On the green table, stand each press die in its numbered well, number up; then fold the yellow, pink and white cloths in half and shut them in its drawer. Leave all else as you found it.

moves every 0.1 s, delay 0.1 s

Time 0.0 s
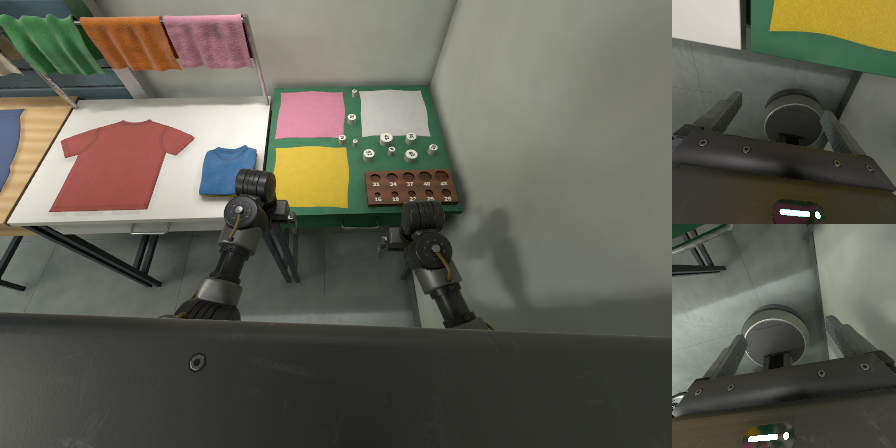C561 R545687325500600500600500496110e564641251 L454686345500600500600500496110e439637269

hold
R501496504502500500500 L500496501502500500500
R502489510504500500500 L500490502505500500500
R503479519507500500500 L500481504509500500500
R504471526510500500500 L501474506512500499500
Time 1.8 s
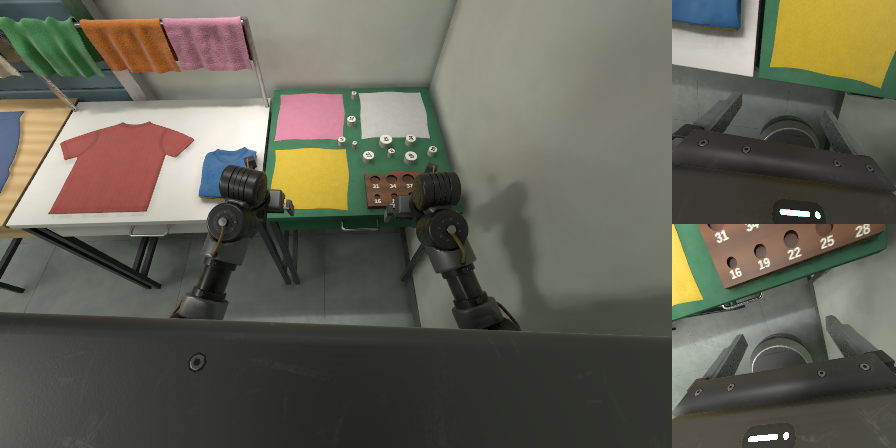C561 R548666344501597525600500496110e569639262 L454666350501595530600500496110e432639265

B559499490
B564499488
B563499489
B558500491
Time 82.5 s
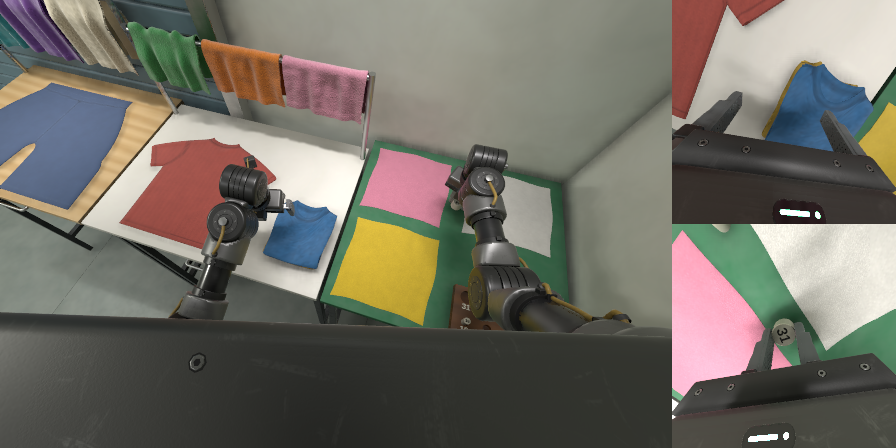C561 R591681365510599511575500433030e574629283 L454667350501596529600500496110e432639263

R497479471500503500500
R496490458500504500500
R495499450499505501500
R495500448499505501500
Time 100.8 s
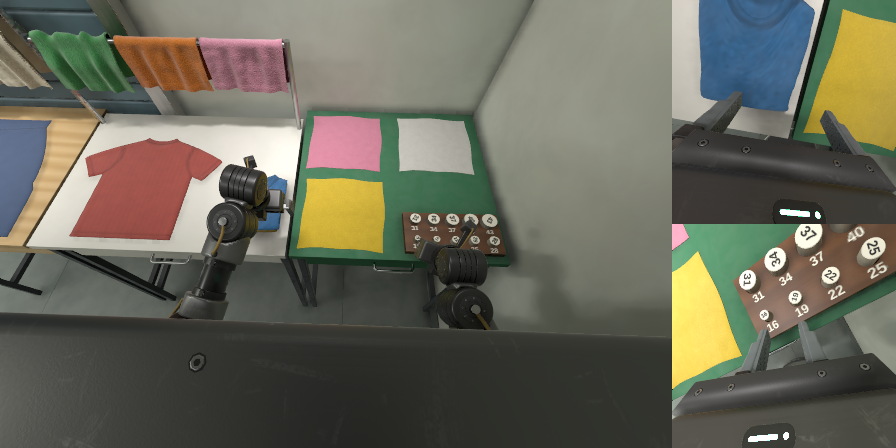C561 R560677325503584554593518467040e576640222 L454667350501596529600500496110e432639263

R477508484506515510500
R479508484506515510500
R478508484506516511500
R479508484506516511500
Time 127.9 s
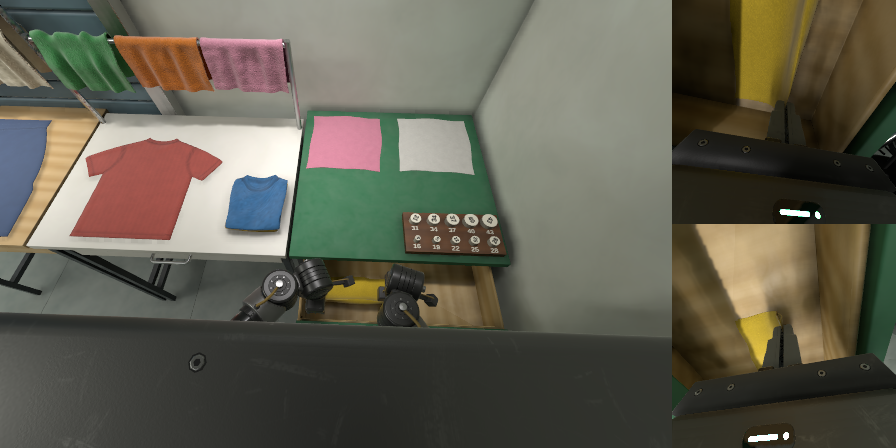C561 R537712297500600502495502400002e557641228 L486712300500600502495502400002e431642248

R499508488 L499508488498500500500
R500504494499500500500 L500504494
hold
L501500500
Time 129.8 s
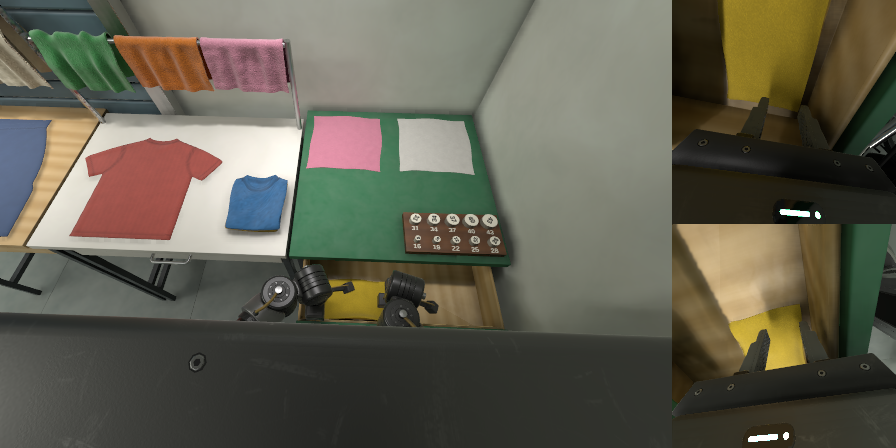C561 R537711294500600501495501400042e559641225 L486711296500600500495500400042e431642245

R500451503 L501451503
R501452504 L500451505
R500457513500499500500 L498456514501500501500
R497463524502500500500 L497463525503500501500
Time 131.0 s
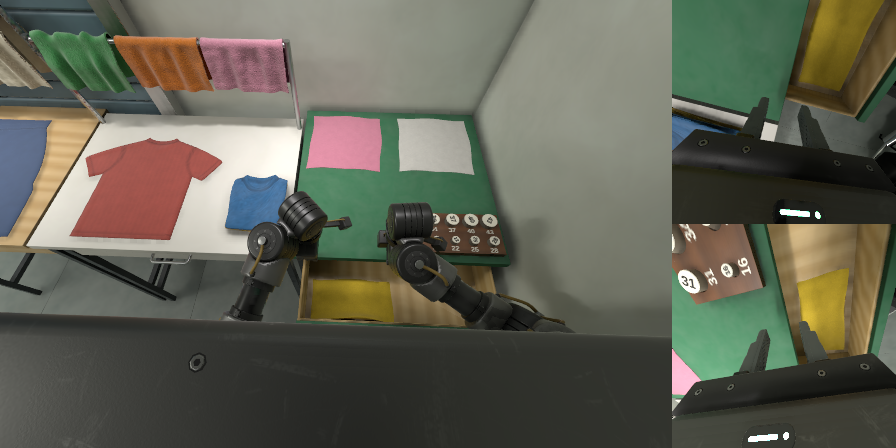C561 R534672325501599513495513401042e580635266 L483672327501599513495513401042e449639255

R496477546 L496477546e501490539
R498477546501500500500 L499477546501500500500e500487543
R498478545498500500500 L500478545498500500500e501484545
R499478545496500500500 L500478545496500500500e506480547
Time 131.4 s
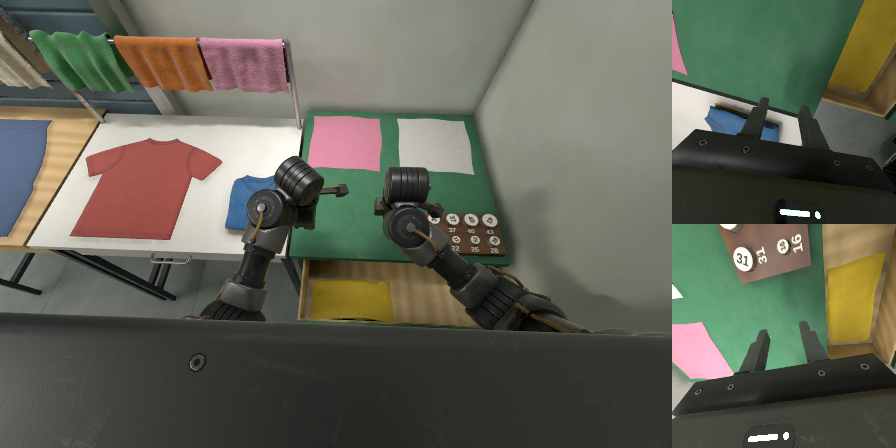C561 R532663342501598518495518402042e573632278 L481663345501598518495518402042e451636270

R500478545495500500500 L501478545496500500500e511475547
R501478544496501500500 L501478545496500500500e512472546
R501478544496501500500 L502478544496501500500
R500478544496500500500 L501478544495501500500
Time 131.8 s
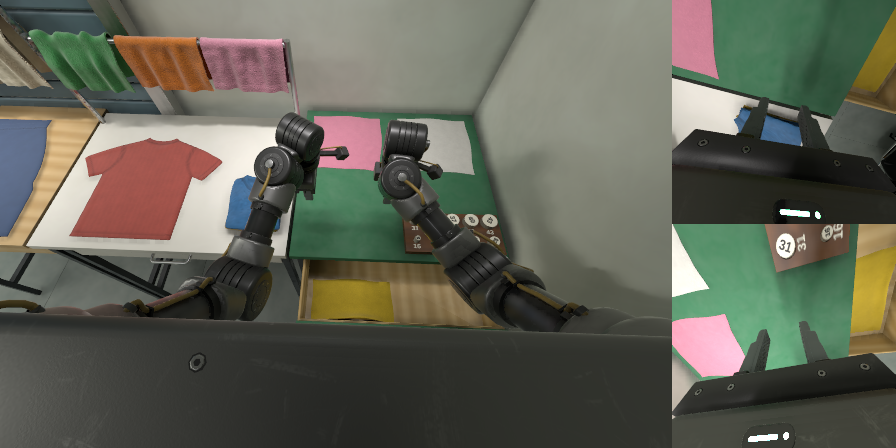C561 R532655359501599512495512401042e563624291 L482655362501599512495512401042e454626288

R500477544496500500500 L502478544495500500500
R500478545496500500500 L501477545496500501500
R500478545496501500500 L501478544496500501500
R500478544496501500500 L501478544496501500500
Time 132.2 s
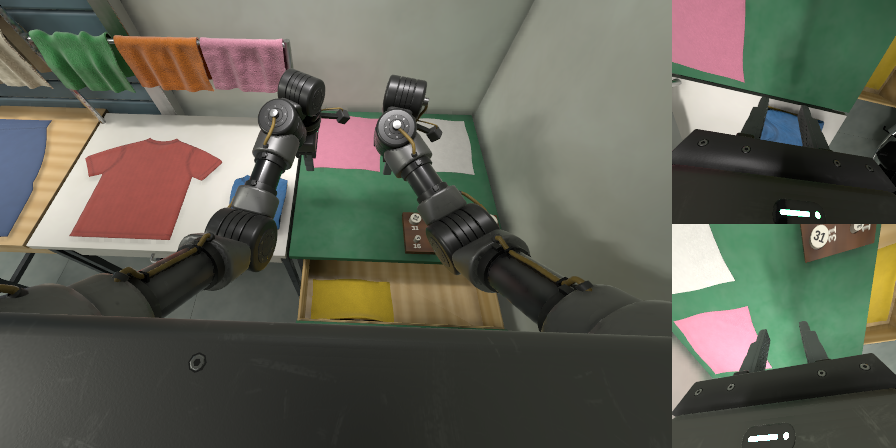C561 R532647376500600506494506400042e553611305 L482647379500600505494505400042e457612306

R500482535497500500500 L501482535497500500500
R500487525498500500500 L501487525498500500500
R500493512499500500500 L501493512
hold
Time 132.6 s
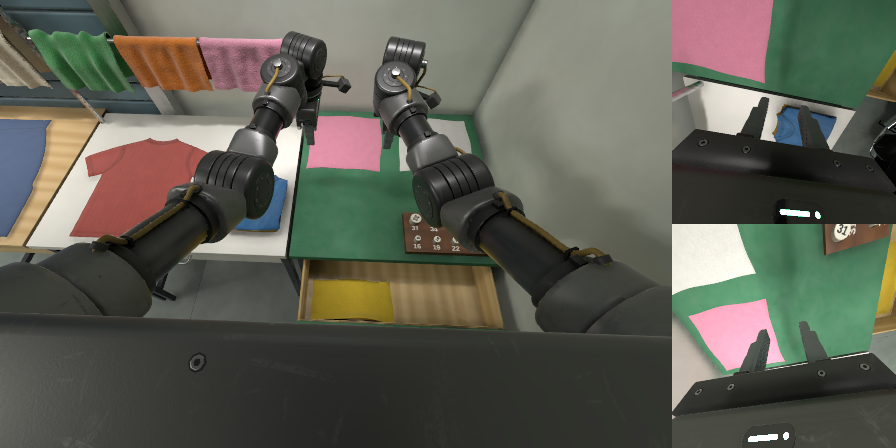C561 R532640390500600500494500400042e545593316 L483640393500600500494500400042e458593320

R501499500 L500500500
hold
hold
L500500500 B503500500
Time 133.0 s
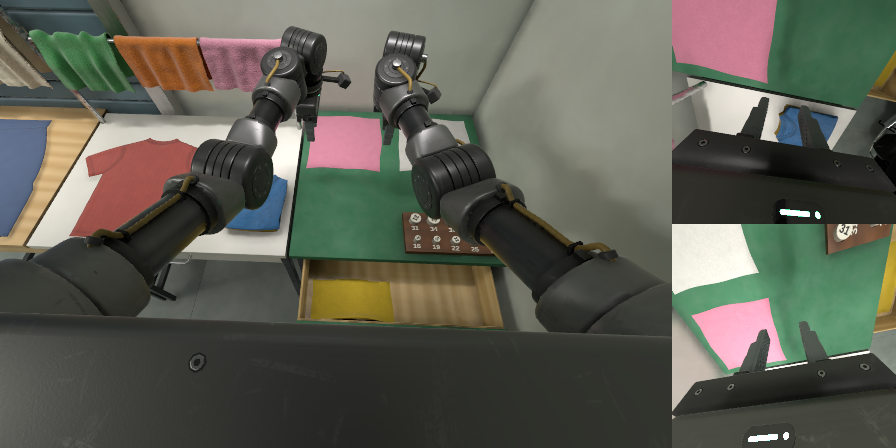C561 R532639391500600500494500400042e544591318 L483639395500600500494500400042e458590321

B513500500
B527500500
B540500500
B550500500
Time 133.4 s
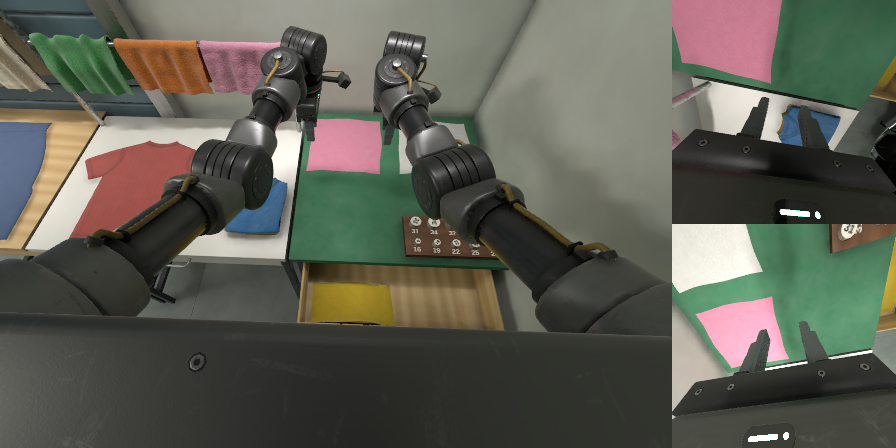C561 R532638392500600501494501400042e544591320 L483638396500600501494501400042e458591323

B557500501
B559500501
B555500501
B546500500
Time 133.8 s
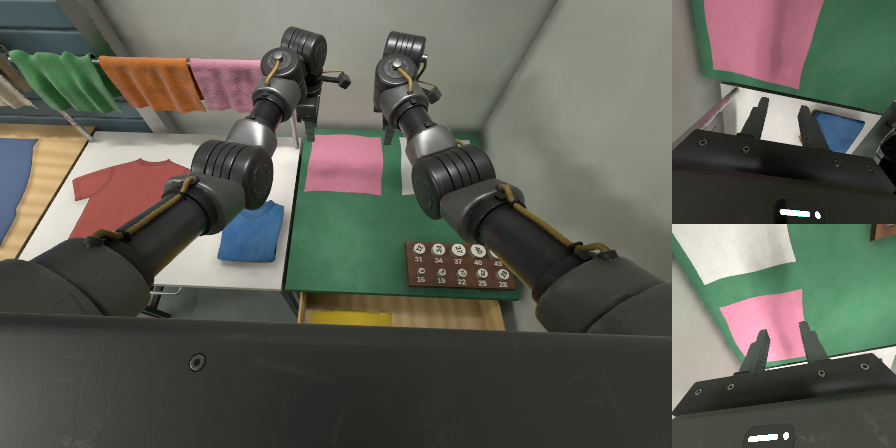C562 R532639391500600500494500400042e544591317 L483639394500600500494500400042e458591321

B535500500
B523500500
hold
hold
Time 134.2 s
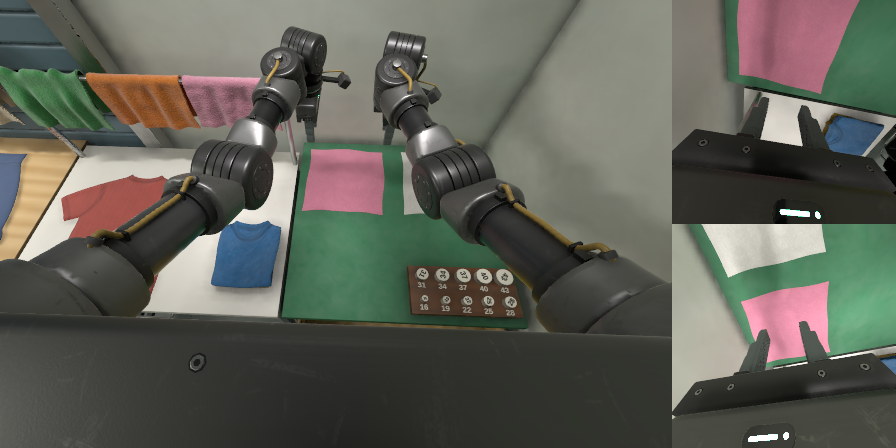C562 R532640391500600500494500400042e544591316 L483640394500600500494500400042e458590320

hold
hold
hold
hold
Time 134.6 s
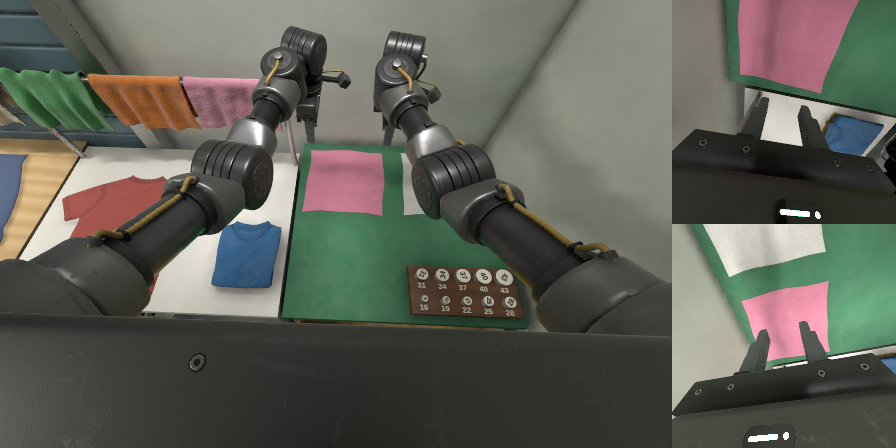C561 R532639392500600500494500400042e544591318 L483639395500600501494501400042e458591322

hold
hold
hold
hold
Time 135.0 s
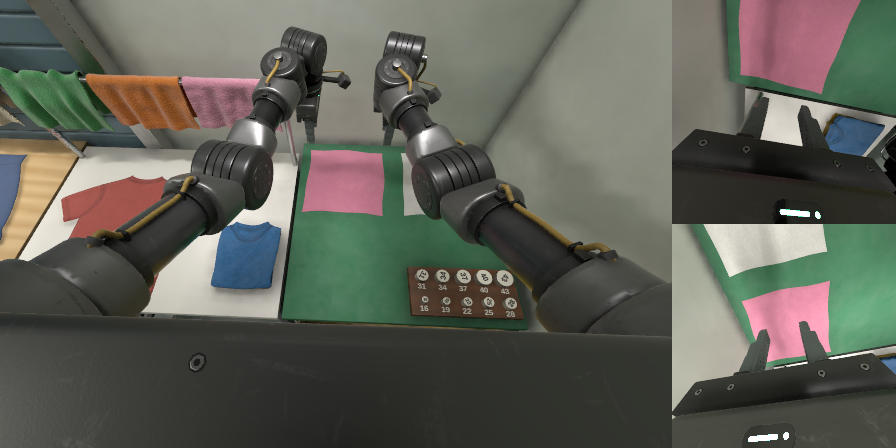C561 R532639391500600500494500400042e544591317 L483639394500600500494500400042e458591321

hold
R500501501 L500501501
R500504500e500504500 L500504500e500504500
R500509499e500510500 L500509499e500510500
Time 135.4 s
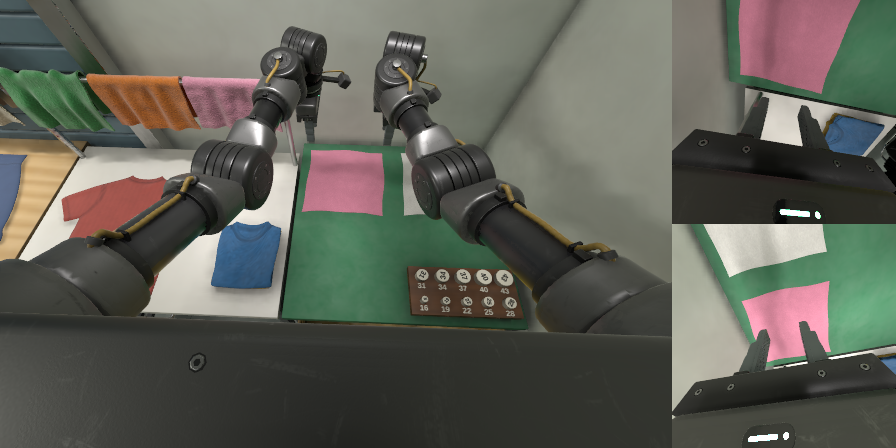C561 R532639391500600500494500400042e544591317 L483639395500600500494500400042e458591321

R500516499e500517500 L500516499e500517500
R500522500e500521500 L500522500e500521500
R500528501e499524500 L500528501e500523500
R500530500e499525499 L500530500e500525500
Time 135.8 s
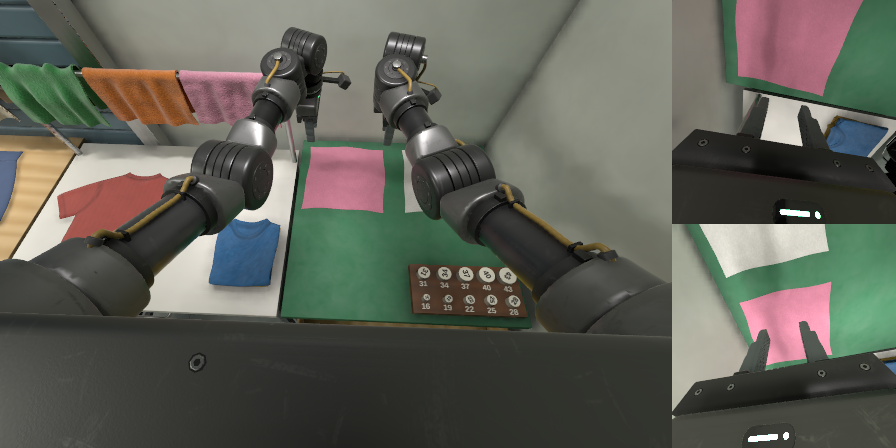C561 R533640391500600500494500400042e544591318 L483640395500600500494500400042e458591321

R500527500e499524500 L500527500e500524500
R500523500e500524500 L500523500e500524500
R500522500e500524500 L500522500e500524500
R500524500e500525500 L500524499e500525500
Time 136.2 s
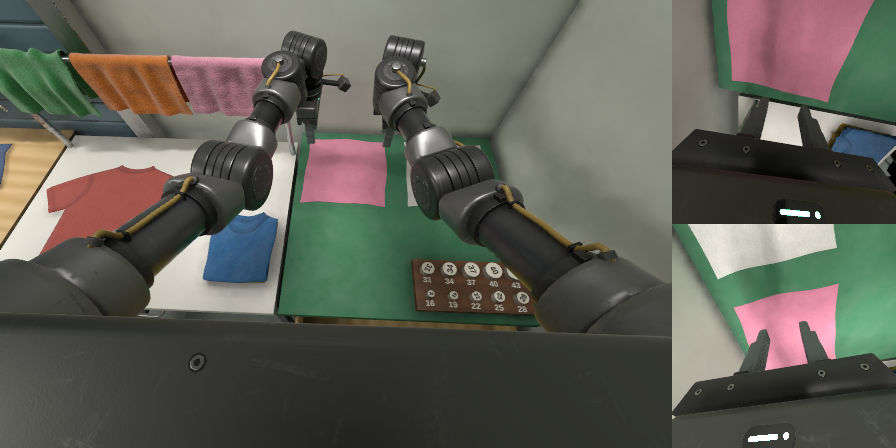C561 R532641391500600500494500400042e544591317 L483641395500600500494500400042e458591321

R500524500e500524500 L500524500e500524500
R500524500e500524500 L500524500e500524500
R500523500e500524500 L500523500e500523500
R500523500e500524500 L500523499e500524500
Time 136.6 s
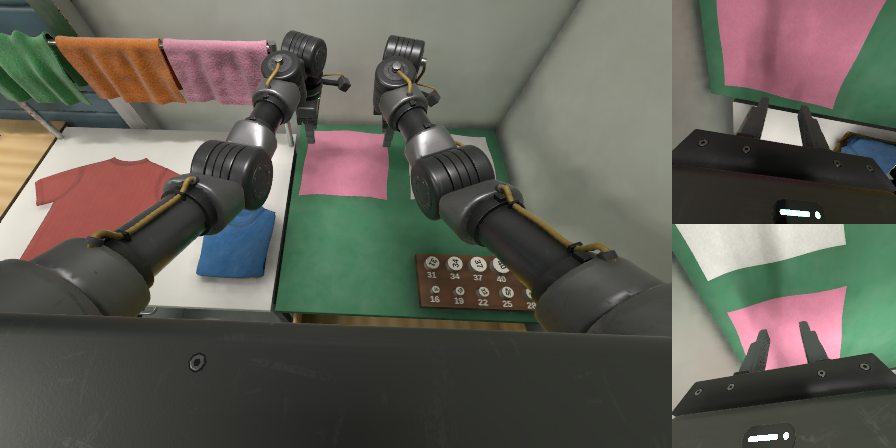C561 R532641391500600500494500400042e544591317 L483641395500600500494500400042e458591321

R500523499e500524500 L500523500e500524500
R500523499e500524500 L500523500e500524500
R500523500e500524500 L500524500e500524500
R500523500e500524500 L500523500e500524500
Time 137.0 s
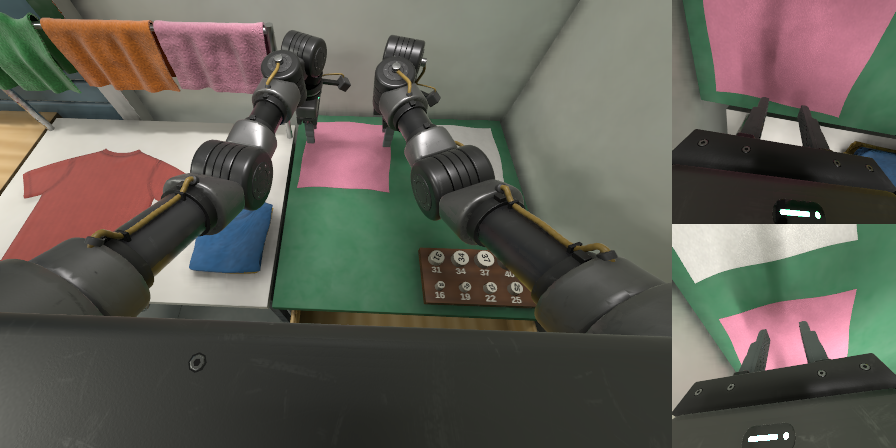C561 R533641391500600500494500400042e544591317 L483641395500600500494500400042e458591321

R500522500e500524500 L500522500e500524500
R500520500e501523501 L500519500e501524500
R500514500e501520501 L500514500e501520500
R500507500e501511501 L500508500
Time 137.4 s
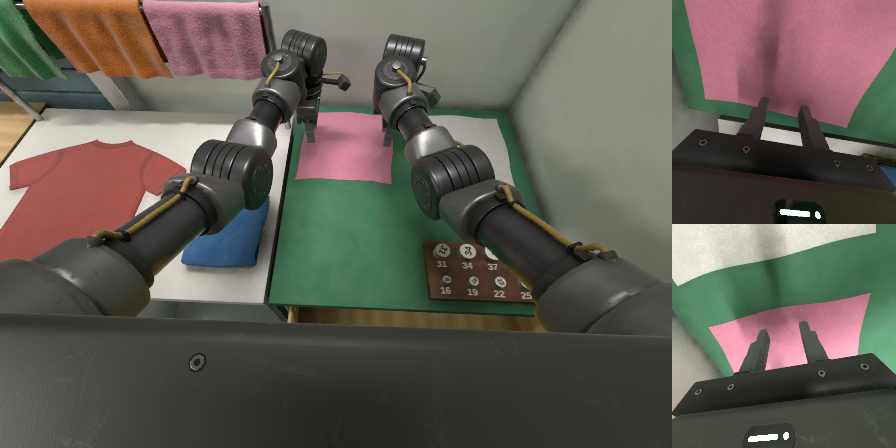C561 R532640391500600500494500400042e544591317 L483640395500600500494500400042e458591321

hold
L500500499
hold
hold
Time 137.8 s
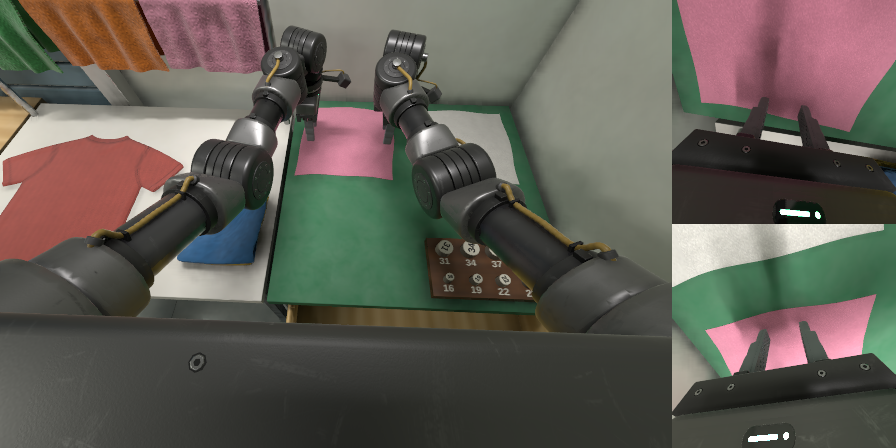C561 R533639391500600500494500400042e544591318 L483639395500600500494500400042e458590321

hold
R500505499 L500505500
R500509499 L501509499
R501511499 L501511499
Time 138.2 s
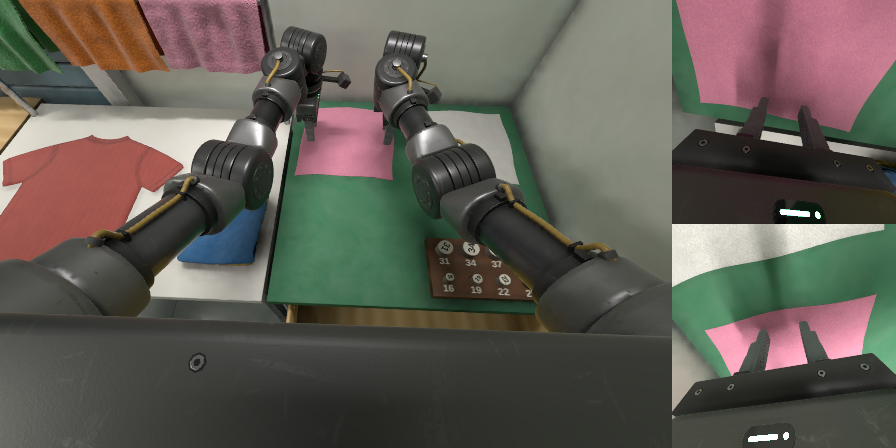C561 R532639391500600500494500400042e544591317 L483639395500600500493500400042e458591321

R501509500 L501509500
R501508500 L500508500
R500508499 L500507500
R500506499 L500506499
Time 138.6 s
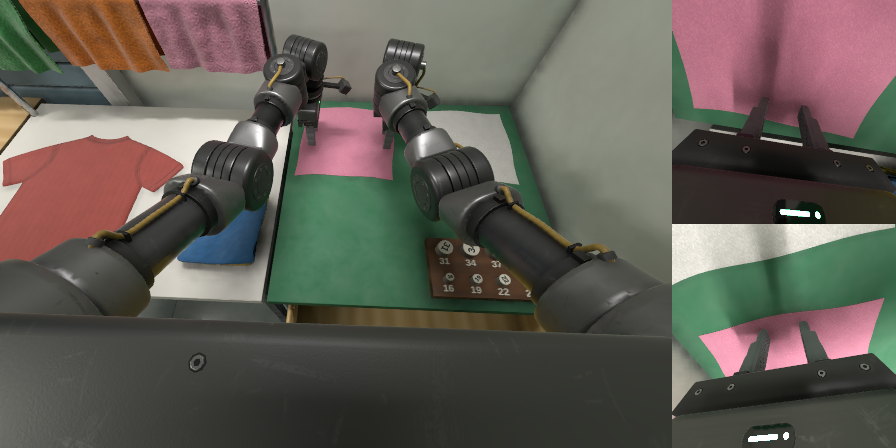C561 R533643391500600500494500400042e544592317 L483643395500600500494500400042e458591321

R500505500 L500504500
L500503500
hold
L500503500499500500500
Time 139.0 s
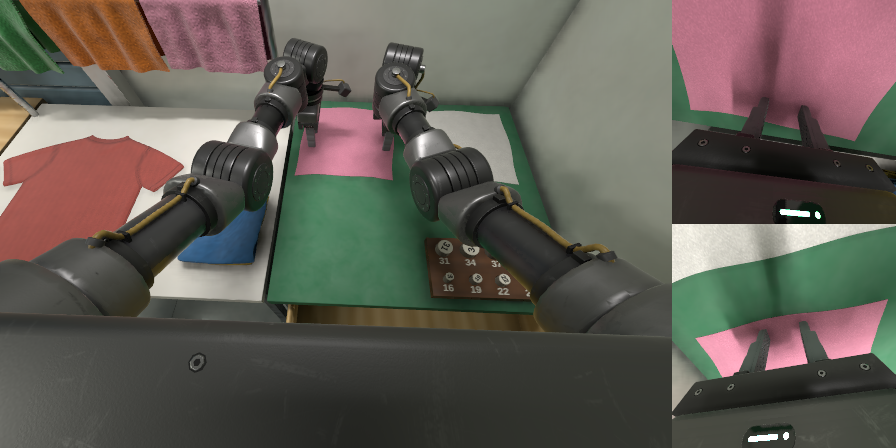C561 R533644392500600500494500400042e543592317 L483644395500600501494501400042e458591321

hold
hold
hold
R500504500499500500496 L500503500500500500497
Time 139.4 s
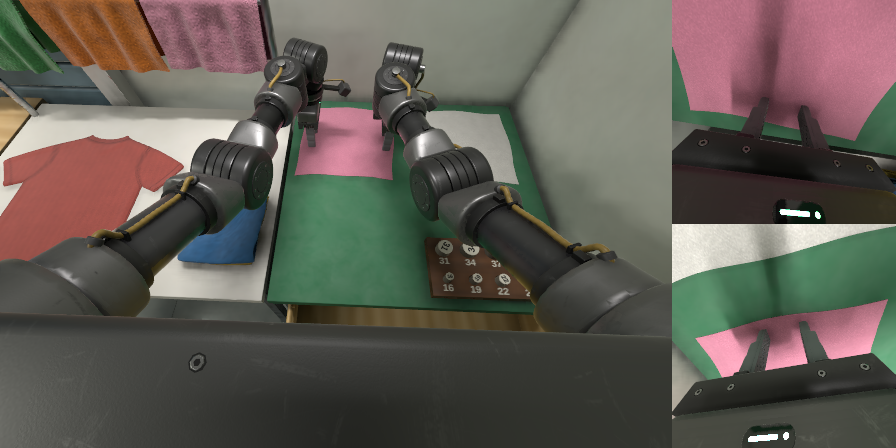C561 R533644392500600500494500400042e543591317 L483644395500600500494500400042e458590322

hold
hold
L500503500500500500497
hold
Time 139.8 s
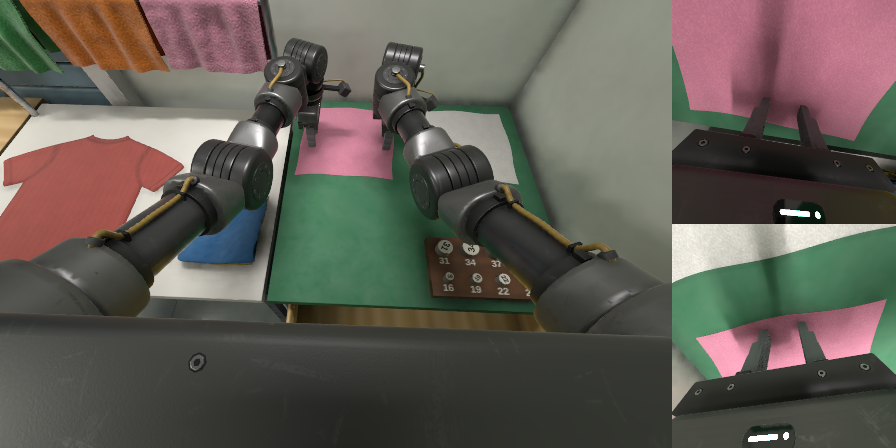C561 R533644392500600500494500400039e543591318 L483644395500600500494500400037e458591322

hold
hold
R500504500500500501497 L500503500499500500497
L500503500499500500496
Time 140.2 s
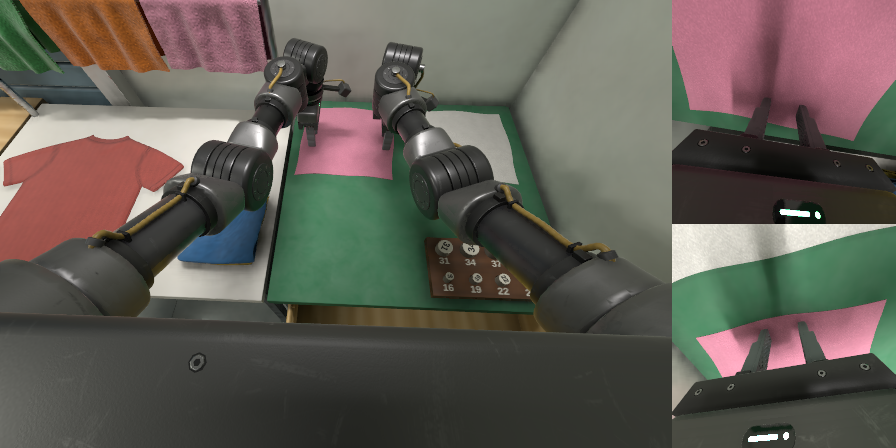C561 R533644392500600500494500400039e543591318 L483644395500600500494500400034e458591322

hold
R500504500500500500497
L500503501500500500497
R500504500500500500497
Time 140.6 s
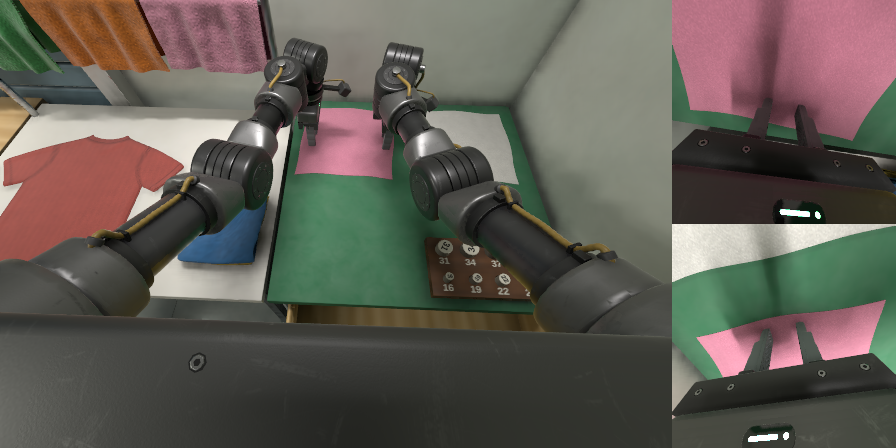C561 R533644392500600500494500400034e543591317 L483644395500600500494500400030e458591322

hold
hold
R500504501500501500497 L500503500500500500497
L500503500500500500496
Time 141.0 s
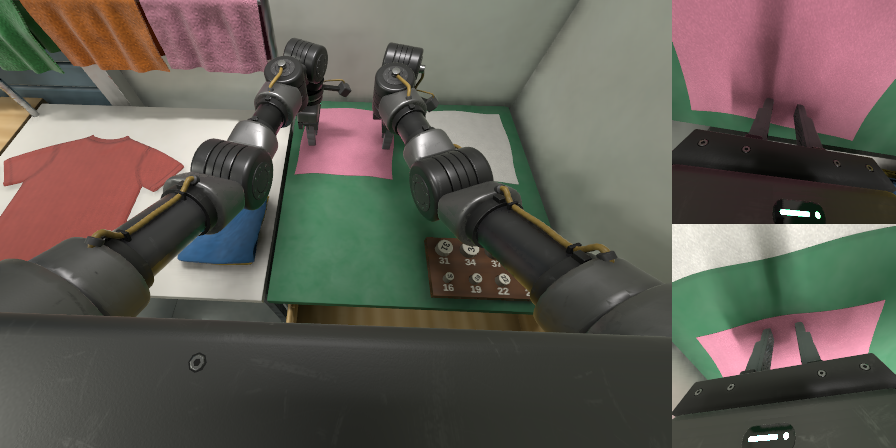C561 R533644391500600500494500400029e543592317 L483644395500600500494500400027e458591322

hold
hold
R500504500500500500497 L500503501499500500497
hold
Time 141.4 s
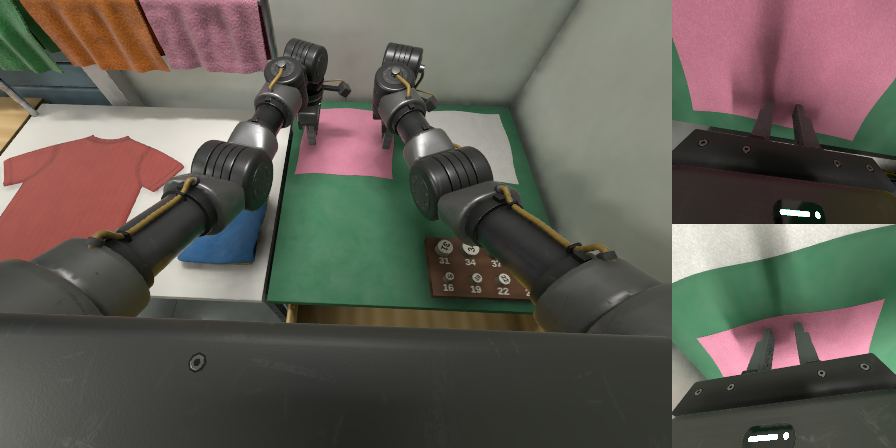C561 R533644391500600500493500400026e543591318 L483644395500600500494500400024e458591322

R501504501500500500497
hold
R501504501500500501497 L500503500500500500497
L500503500500500500508
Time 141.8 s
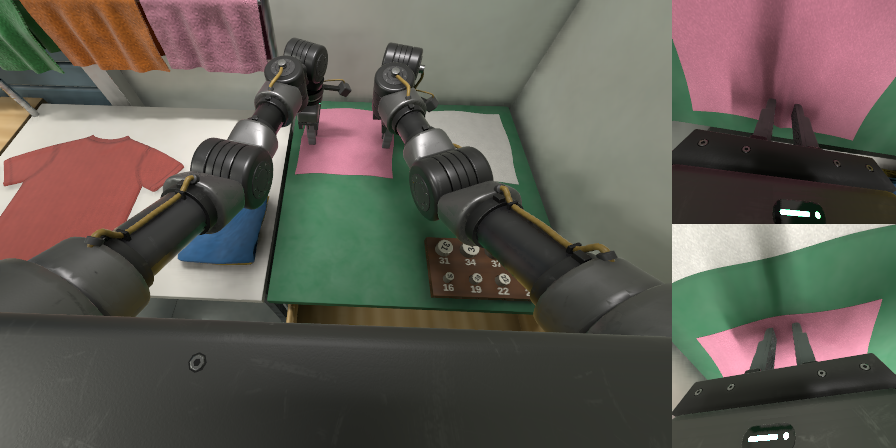C561 R533644391500600500493500400021e543591318 L483644395500600500494500400021e458590322

hold
hold
R500504501500500500497 L500503500500500500497
hold
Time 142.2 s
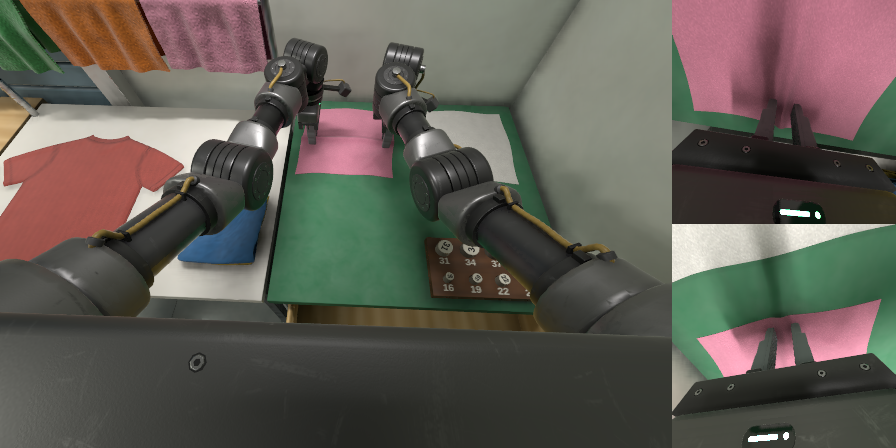C561 R533644391500600500493500400019e543592317 L483644395500600500494500400021e458591322

hold
hold
hold
hold
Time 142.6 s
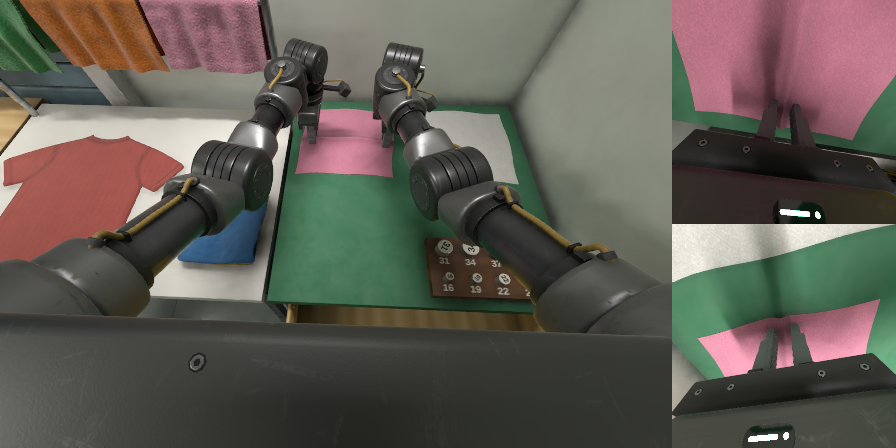C561 R533644391500600500493500400019e543591318 L483644395500600501494500400019e458591322

R501504500500500500497 L500503501499500500497
hold
R501504501500500500497
hold
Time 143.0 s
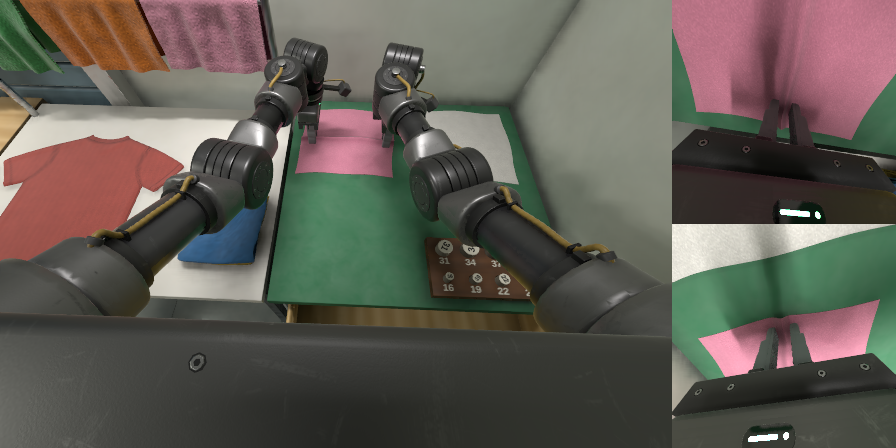C561 R533644391500600500493500400016e543592317 L483644395500600500494500400016e458590322

R500504501500500500497
hold
hold
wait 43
R501504501500500500497 L500503500500500500496
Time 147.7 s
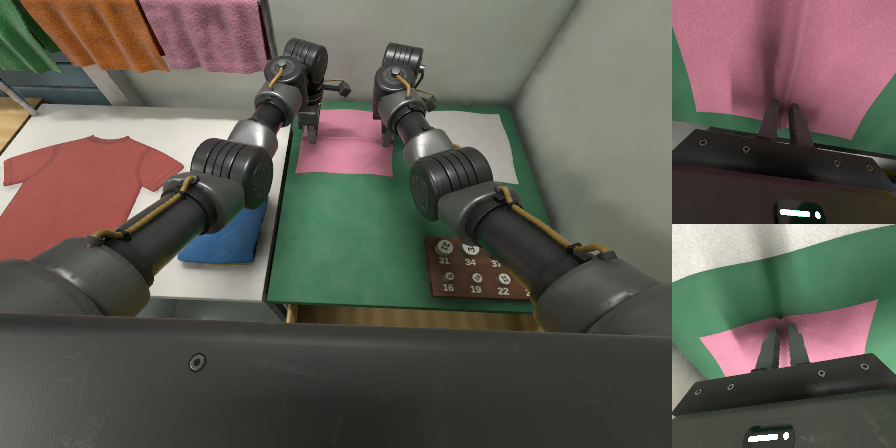C561 R533644391500600500493500400014e543591317 L483644395500600500494500400016e458590322

R501504501500500500508
hold
hold
R501504500500500500490 L500503500500500500494
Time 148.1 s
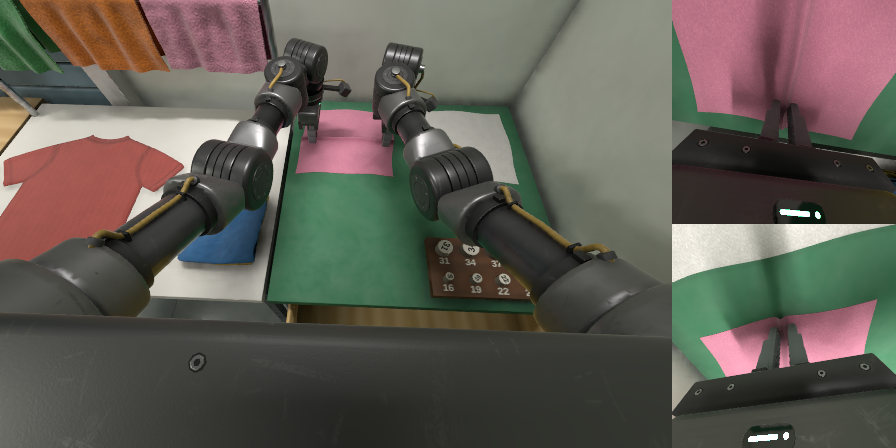C561 R533644391500600500493500400013e543591317 L483644395500600500494500400012e458591322

R500504501500500500494 L500503501500500500494
R500504501500500500494 L500503501499500500495
R501504501500500500495
hold
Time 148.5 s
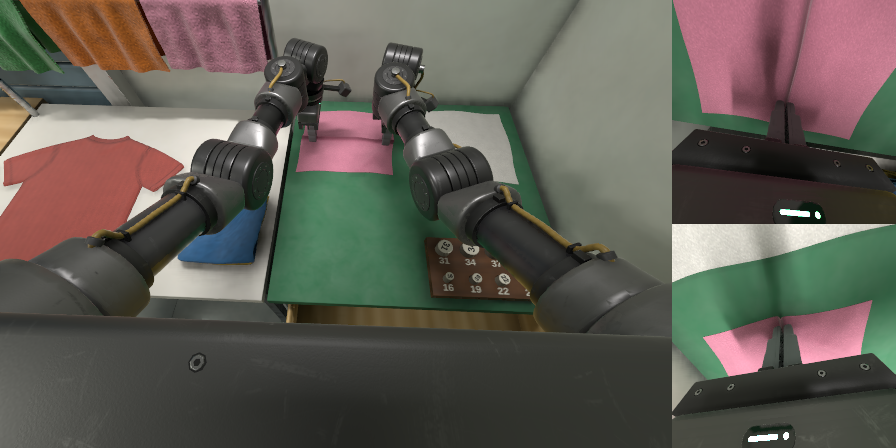C561 R533644392500600500493500400002e543591318 L483644395500600500494500400002e458591322

L500503500
hold
hold
hold
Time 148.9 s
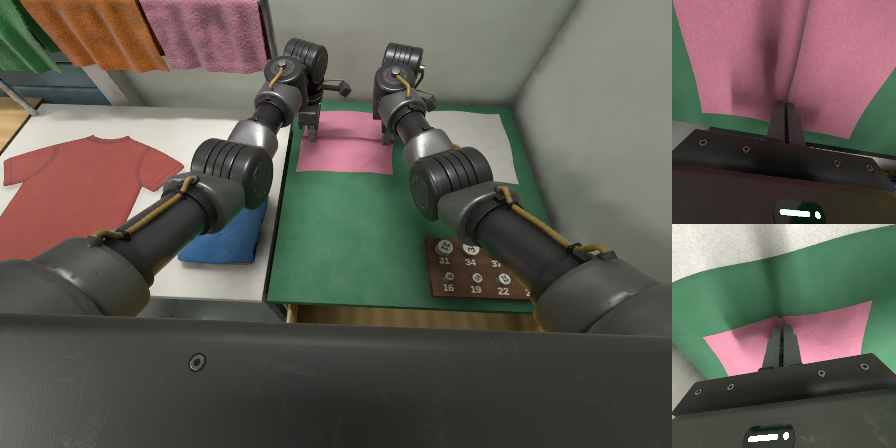C561 R533644391500600500493500400002e543592317 L483644395500600500494500400002e458590322

hold
R501502501 L500502500
R501498501e500496499 L500498500e499496499
R501492501e500489499 L500491500e499489499
R500483500e500481500 L500482500e499481500
R500475499e501478500 L500475499e500478500
R500471499e501477500 L499471499e500478500
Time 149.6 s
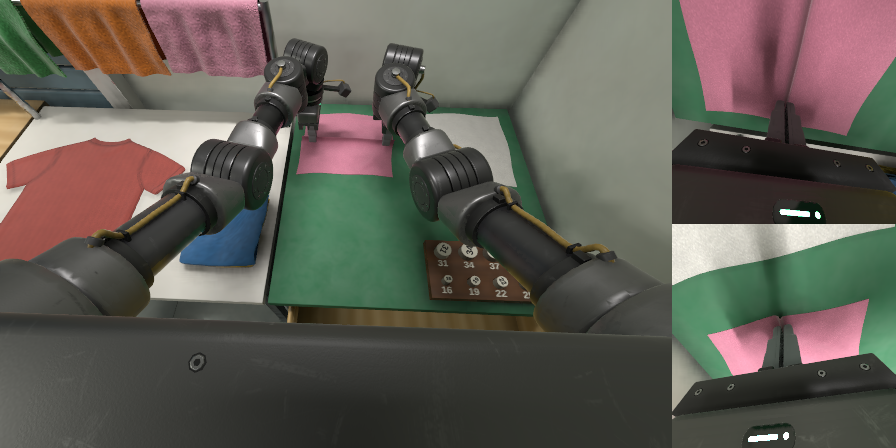C562 R533645391500600500493500400002e543592316 L483645394500600499494499400002e458590321

R501473500e501477500 L500473500e500478499
R500477500e501477500 L500477501e500478500
R500478500e500478500 L500478500e500478500
R500479500e500478500 L500479500e499479500
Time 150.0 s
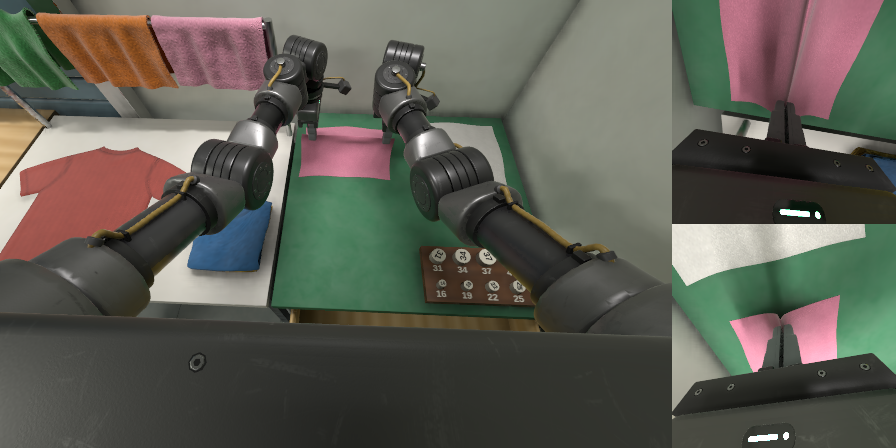C561 R533643391500600500493500400002e543591317 L483643395500600500494500400002e458590321

R500479500e500479500 L500479499e499480500
R500480499e500480500 L500480500e499480500
R500481500e501480500 L500481500e499480499
R500480500e501479500 L500480500e500479499
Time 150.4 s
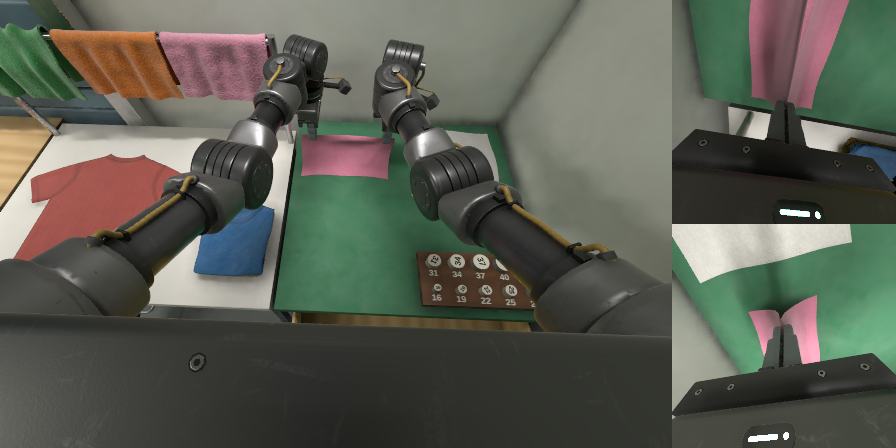C561 R533643391500600500493500400002e543591317 L483643394500600500494500400002e458590321

R500478500e501478500 L500478500e500479499
R500478499e500478500 L500478500e499479500
R500480499e500479500 L500480500e499480500
R500480500e500479500 L499481500e499480499
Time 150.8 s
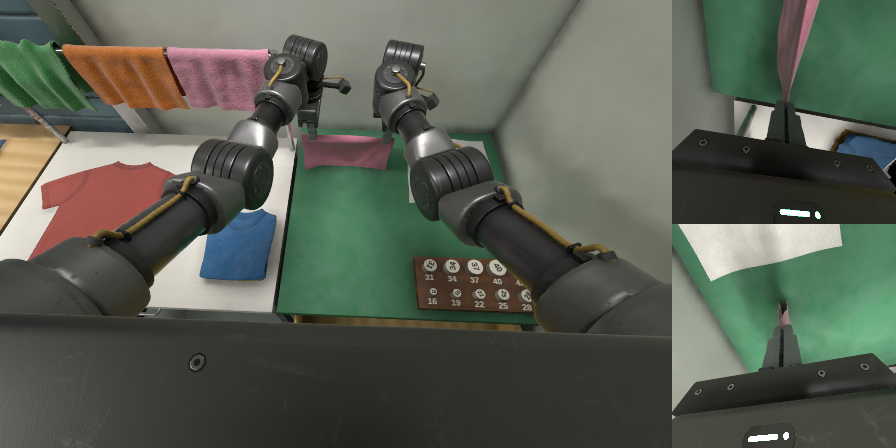C561 R533643391500600500493500400002e543591317 L483643395500600500494500400002e458590321

R500480500e501479500 L500481500e499480499
R500480500e501479500 L500479499e499479499
R500478500e501478500 L500477499e499478500
R500478500e501477500 L500478500e499478500
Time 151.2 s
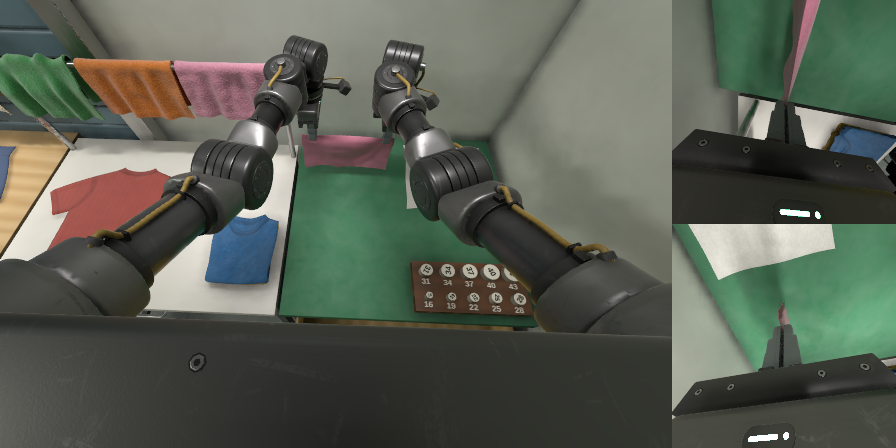C561 R533643391500600500493500400002e543591317 L483644394500600500494500400002e458590321

R500482500e500478500 L500483500e500479500
R500489499e499483499 L500489500e500483499
Re500491499 Le499491499
hold
